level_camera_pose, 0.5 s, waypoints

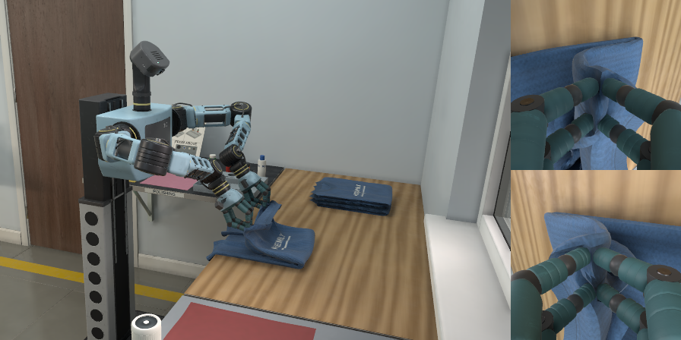R 1 662 1511, 60 78 -18, -75 62 23, 0, tips 19 -11 129, 19 6 128, -19 7 129, -19 -6 129. L 63 662 1714, 60 78 -18, 75 -62 -23, 0, tips 18 11 129, 19 -5 128, -19 -8 129, -19 7 129. Base. Camera 779, 1 30 96, 100 -5 0
R500666628560578482425562523000t500500500i500500500m500500500r500500500 L516665678560578482575438477000t500500500i500500500m500500500r500500500 B500500500

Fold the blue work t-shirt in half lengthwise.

R488679631566572480431569521000t500520489i500473482m500472481r500528481 L504679682567572480569430479000t500481490i500525482m500528481r500472481
